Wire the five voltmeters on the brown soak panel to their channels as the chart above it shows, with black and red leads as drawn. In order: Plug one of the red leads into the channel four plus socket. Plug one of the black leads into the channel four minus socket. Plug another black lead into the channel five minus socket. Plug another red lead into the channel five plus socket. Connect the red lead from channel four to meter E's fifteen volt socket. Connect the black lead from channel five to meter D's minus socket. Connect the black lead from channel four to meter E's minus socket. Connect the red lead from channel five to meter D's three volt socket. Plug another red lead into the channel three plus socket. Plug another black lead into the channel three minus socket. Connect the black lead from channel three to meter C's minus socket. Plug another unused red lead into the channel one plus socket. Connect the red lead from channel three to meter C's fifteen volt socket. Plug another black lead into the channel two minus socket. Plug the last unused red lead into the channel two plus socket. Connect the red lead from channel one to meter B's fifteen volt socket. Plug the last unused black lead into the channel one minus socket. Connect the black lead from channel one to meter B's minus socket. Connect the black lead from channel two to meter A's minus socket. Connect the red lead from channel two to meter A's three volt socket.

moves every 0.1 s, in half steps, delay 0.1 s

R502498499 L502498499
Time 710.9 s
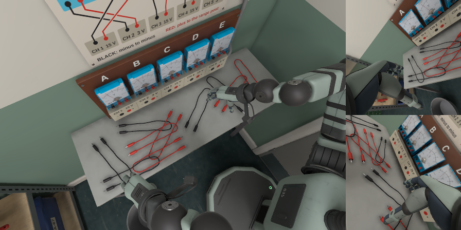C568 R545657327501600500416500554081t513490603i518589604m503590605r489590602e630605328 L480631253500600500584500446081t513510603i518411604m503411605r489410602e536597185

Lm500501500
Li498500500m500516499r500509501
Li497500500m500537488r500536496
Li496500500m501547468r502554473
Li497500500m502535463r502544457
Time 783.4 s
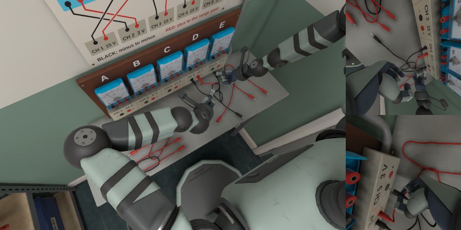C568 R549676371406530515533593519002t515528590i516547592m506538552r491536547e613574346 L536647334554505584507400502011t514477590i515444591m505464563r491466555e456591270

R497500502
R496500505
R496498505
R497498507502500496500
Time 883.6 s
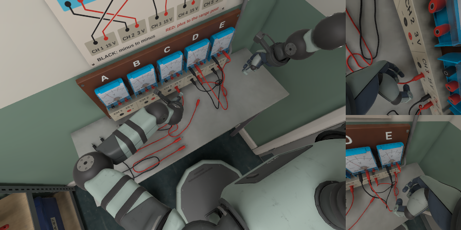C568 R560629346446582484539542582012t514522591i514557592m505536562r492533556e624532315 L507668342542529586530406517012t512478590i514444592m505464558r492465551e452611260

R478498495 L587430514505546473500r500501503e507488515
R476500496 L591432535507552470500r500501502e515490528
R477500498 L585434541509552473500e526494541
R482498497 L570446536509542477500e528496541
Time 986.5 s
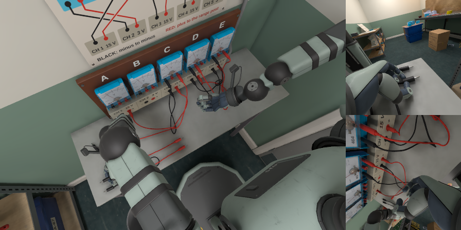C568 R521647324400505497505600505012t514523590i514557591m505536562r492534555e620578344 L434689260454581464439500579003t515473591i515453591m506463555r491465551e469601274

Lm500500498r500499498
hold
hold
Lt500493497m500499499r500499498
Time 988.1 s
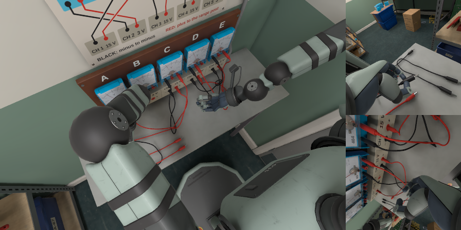C568 R521647324400505497505600505012t514523590i514557591m505536562r492534555e620578344 L449666292455588516476471593002t515472591i516454592m506462552r491464547e471569271

L543484534535540492500t502482489i504517487
L542490533535540492500
L541494531535540492500i504517488
L541496531535540492500t502483490i504516489e479484471
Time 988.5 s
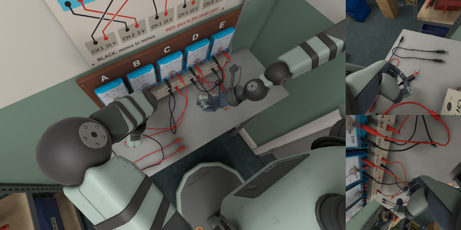C568 R521647324400505497505600505012t514523590i514557591m505536562r492534555e620578344 L459663301470582549500448586002t516472591i515454592m506462552r491464547e467560263

L541498531537540491500t501486492i503513491e477490472
L538502530535540492500t501484491i503515489e474500474
L536506531535540492500t501483490i504516488e467518474
L535510533535540492500
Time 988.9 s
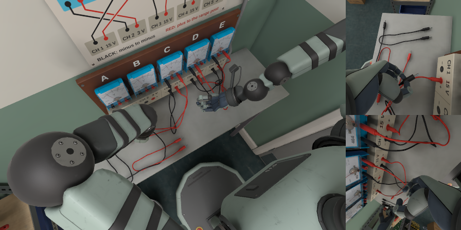C568 R521647324400505497505600505012t514523590i514557591m505536562r492534555e620578344 L468663309492567574519428567002t516472591i516454592m506462552r491464547e462558257

L534514535535540492500t501486493i503514491
L533518538535540492500t501484491i504515489
L528526544535538492500t501483490i504516488
L520538554533536493500t501482489i504517487
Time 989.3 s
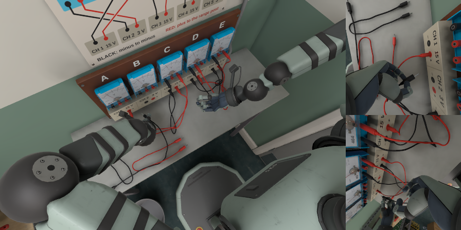C568 R521647324400505497505600505012t514523590i514557591m505536562r492534555e620578344 L476665317519546587530413539002t516472591i515454592m506462552r491464547e455565252

L510546557527530495500
L500540545517518497500
L494526528
L496512512i504517488
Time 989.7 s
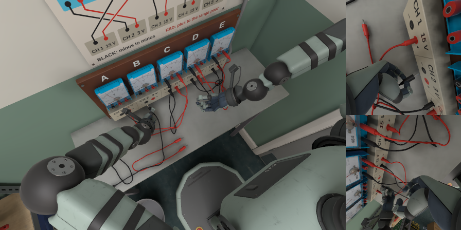C568 R520647324400505497505600505012t514523590i514557591m505536562r492534555e620578344 L478673328536531588532407519002t516472591i515454592m506462552r491464547e450578252

Lt501487493i503513492
L502500496500502500500t500490496i502510495r500500499
L501500497
Lt500490495
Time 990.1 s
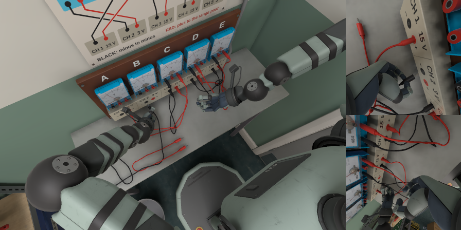C568 R521647324400505497505600505012t514523590i514557591m505536562r492534555e620578344 L478674329537530588532407518002t515472591i515454593m506462552r491464546e451580253

Li502510494
hold
L499500503
L496500509
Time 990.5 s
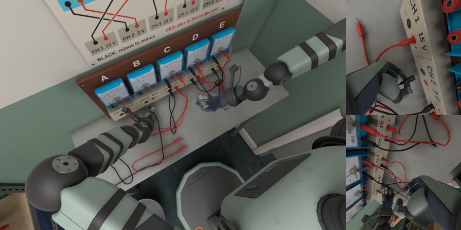C568 R521647324400505497505600505012t514523590i514557591m505536562r492534555e620578344 L478674329537530588532407519002t515472591i517454593m506462552r491464546e451580253

L496500509
hold
L498498501
hold
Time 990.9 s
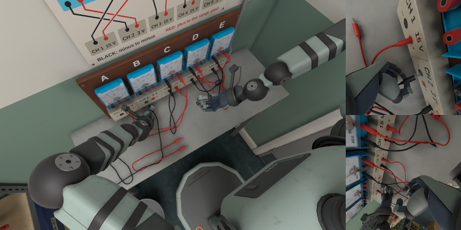C568 R521647324400505497505600505012t514523590i514557591m505536562r492534555e620578344 L477675331537530588532407519002t515472591i517454593m506462552r491464546e451581254

hold
hold
L499502498493502497500
L496506500490506495500
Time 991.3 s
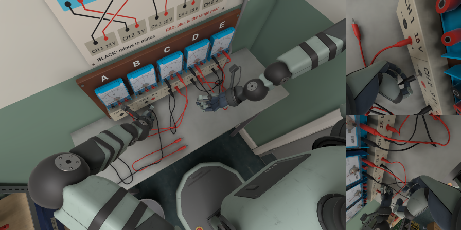C568 R521647324400505497505600505012t514523590i514557591m505536562r492534555e620578344 L477675331537531588532407519002t515472591i517454593m506462552r491464546e451581254

L495502503492506495500
L496500505498502497500
L496496505501498494500
L494496506505498492500
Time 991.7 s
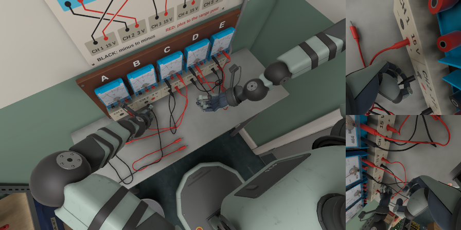C568 R521647324400505497505600505012t514523590i514557591m505536562r492534555e620578344 L476675332540533585530407522002t515473591i517454593m506462552r491464546e452580255

L494492506499496503500
L493490507495496515500t501488494i501512493r500500501
L495490508495498515500t502486493i501513491
Lt502485492i502515490
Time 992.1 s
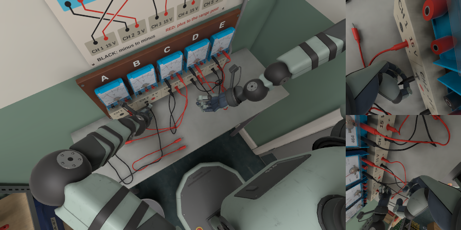C568 R520647324400505497505600505012t514523590i514557591m505536562r492534555e620578344 L475674333538536585533409524002t514472591i516454593m506462552r491464546e452579256

L498496504t503483490i503516488
Lt503481489i503518487
L498496501t504481489i504518486
L504498495
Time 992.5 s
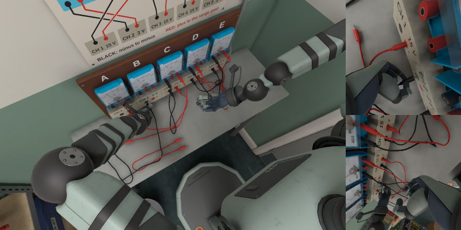C568 R521647324400505497505600505012t514523590i514557591m505536562r492534555e620578344 L475674333537537585534409525002t513472591i516454593m506462552r491464547e453579256

L509500487500500500500
L509502487492504495500t504482490i504517488
L506502491487508491500t502487493i503513491r500500499
L504500495489506493500t501490495i502510493
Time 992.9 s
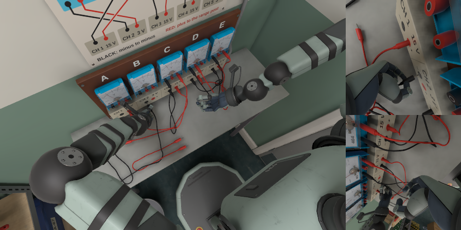C568 R521647324400505497505600505012t514523590i514557591m505536562r492534555e620578344 L476675331539539583532409527002t515472591i515454593m506462552r491464547e453578256

L502500496493504497500
L502500499
Li500510494r500500501
hold
